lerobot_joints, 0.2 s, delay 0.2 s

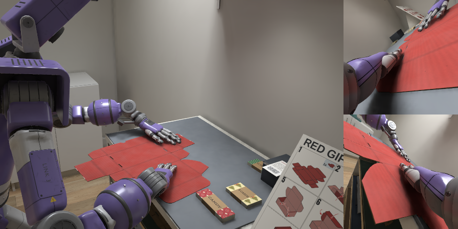R joints 21 47 -14 114 72 -38 -37, 431 -167 779, 23 26 -94, 61 71 35, 30, tips 55 104 74, 27 143 96, 3 154 101, -19 144 98. L joints 52 29 -25 84 76 -54 -51, 562 110 781, 19 -28 -94, -50 80 -34, 29, tips 55 -104 74, 26 -143 98, 2 -154 102, -17 -144 98. Torso joints 406. Base. Camera 40 -938 1411, 45 81 -37, 88 -48 2
{"right_j1.pos": 20.5, "right_j2.pos": 47.1, "right_j3.pos": -14.5, "right_j4.pos": 114.3, "right_j5.pos": 72.3, "right_j6.pos": -38.4, "right_j7.pos": -37.1, "right_grip.pos": 31, "right_thumb_x.pos": 55.3, "right_thumb_y.pos": 103.8, "right_thumb_z.pos": 74.0, "right_index_x.pos": 26.8, "right_index_y.pos": 143.5, "right_index_z.pos": 96.5, "right_middle_x.pos": 3.0, "right_middle_y.pos": 154.0, "right_middle_z.pos": 101.3, "right_ring_x.pos": -19.2, "right_ring_y.pos": 144.5, "right_ring_z.pos": 97.8, "left_j1.pos": 52.0, "left_j2.pos": 28.7, "left_j3.pos": -24.6, "left_j4.pos": 84.2, "left_j5.pos": 75.5, "left_j6.pos": -53.8, "left_j7.pos": -51.3, "left_grip.pos": 31, "left_thumb_x.pos": 55.1, "left_thumb_y.pos": -103.9, "left_thumb_z.pos": 74.5, "left_index_x.pos": 26.4, "left_index_y.pos": -142.8, "left_index_z.pos": 98.0, "left_middle_x.pos": 1.7, "left_middle_y.pos": -153.6, "left_middle_z.pos": 102.1, "left_ring_x.pos": -17.1, "left_ring_y.pos": -144.3, "left_ring_z.pos": 97.8, "t1.pos": 406.1, "forward.pos": 0.0, "left.pos": 0.0, "turn_left.pos": 0.0}

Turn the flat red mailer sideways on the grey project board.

{"right_j1.pos": 11.1, "right_j2.pos": 50.5, "right_j3.pos": -11.7, "right_j4.pos": 120.7, "right_j5.pos": 69.9, "right_j6.pos": -36.0, "right_j7.pos": -34.9, "right_grip.pos": 16, "right_thumb_x.pos": 54.9, "right_thumb_y.pos": 104.2, "right_thumb_z.pos": 74.0, "right_index_x.pos": 26.8, "right_index_y.pos": 140.3, "right_index_z.pos": 100.5, "right_middle_x.pos": 7.1, "right_middle_y.pos": 143.6, "right_middle_z.pos": 111.7, "right_ring_x.pos": -16.1, "right_ring_y.pos": 142.0, "right_ring_z.pos": 101.4, "left_j1.pos": 52.6, "left_j2.pos": 27.9, "left_j3.pos": -27.2, "left_j4.pos": 85.4, "left_j5.pos": 74.4, "left_j6.pos": -56.2, "left_j7.pos": -51.0, "left_grip.pos": 27, "left_thumb_x.pos": 55.0, "left_thumb_y.pos": -103.9, "left_thumb_z.pos": 74.5, "left_index_x.pos": 28.2, "left_index_y.pos": -142.5, "left_index_z.pos": 98.3, "left_middle_x.pos": 4.7, "left_middle_y.pos": -148.4, "left_middle_z.pos": 106.9, "left_ring_x.pos": -16.6, "left_ring_y.pos": -143.6, "left_ring_z.pos": 98.6, "t1.pos": 405.6, "forward.pos": 0.0, "left.pos": 0.0, "turn_left.pos": 0.0}
